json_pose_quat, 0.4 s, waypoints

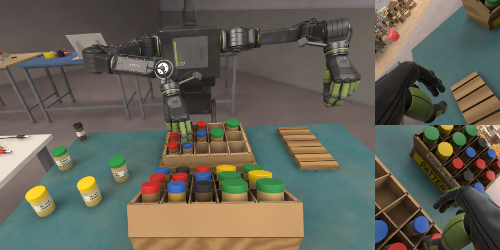R 526 -21 922, 0 1 -100, 95 30 0, 56, tips 15 11 124, 24 82 126, 7 82 126, -10 41 66, -21 39 59. L 481 457 1006, 0 -1 -100, -100 1 0, 15, tips 15 -32 124, 24 -62 126, 7 -62 125, -10 -41 66, -21 -39 59. Base. Camera 1116 46 1317, -85 -7 -51, -4 100 -7
{"right": {"position": [0.526, -0.021, 0.922], "rotation": [0.002, -0.590, -0.807, -0.003], "gripper": 0.056, "thumb": [0.015, 0.011, 0.124], "index": [0.024, 0.082, 0.126], "middle": [0.007, 0.082, 0.126], "ring": [-0.010, 0.041, 0.066], "little": [-0.021, 0.039, 0.059]}, "left": {"position": [0.481, 0.457, 1.006], "rotation": [0.004, 0.705, -0.709, 0.001], "gripper": 0.015, "thumb": [0.015, -0.032, 0.124], "index": [0.024, -0.062, 0.126], "middle": [0.007, -0.062, 0.125], "ring": [-0.010, -0.041, 0.066], "little": [-0.021, -0.039, 0.059]}, "base": [0.000, 0.000, 0.000]}

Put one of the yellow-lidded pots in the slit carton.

{"right": {"position": [0.602, -0.145, 0.920], "rotation": [0.003, -0.645, -0.764, 0.001], "index": [0.024, 0.083, 0.125], "middle": [0.007, 0.083, 0.126], "ring": [-0.010, 0.040, 0.065]}, "left": {"position": [0.481, 0.457, 1.004], "middle": [0.007, -0.062, 0.124], "ring": [-0.010, -0.041, 0.065]}}
